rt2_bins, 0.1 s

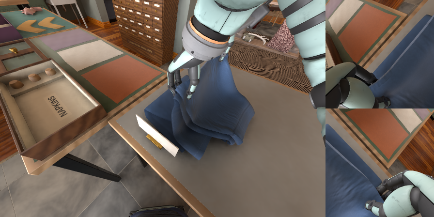R 637 -229 163, -25 -25 -94, 66 66 -35, 1, tips 22 35 103, 21 51 106, 4 46 104. L 491 -88 146, -25 -25 -94, -66 -66 35, 3, tips 12 -33 104, 17 -49 105, 4 -49 104. Base. Head -5 27. Camera 307 -10 334, 61 -8 -79, -8 -100 4

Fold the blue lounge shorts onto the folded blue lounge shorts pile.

0 130 130 124 127 129 128 254 128 128 128 128 128 128 128 128 128 130 130 125 127 130 128 255 128 128 128 128 128 128 128 128 128 128 128 128 128 128
